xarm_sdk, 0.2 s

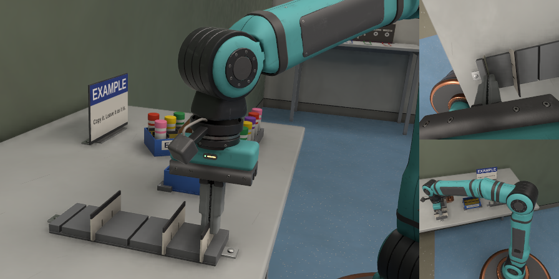R 520 381 42, 0 0 -100, 98 -18 0, 1. Camera 492 958 342, 6 -95 -29, -100 -8 6
arm.set_servo_cartesian([520.0, 381.3, 42.3, -179.8, 0.2, 79.4])
arm.set_gripper_position(10)

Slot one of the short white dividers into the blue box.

arm.set_servo_cartesian([519.7, 381.4, 42.9, -179.8, 0.2, 79.4])
arm.set_gripper_position(2)
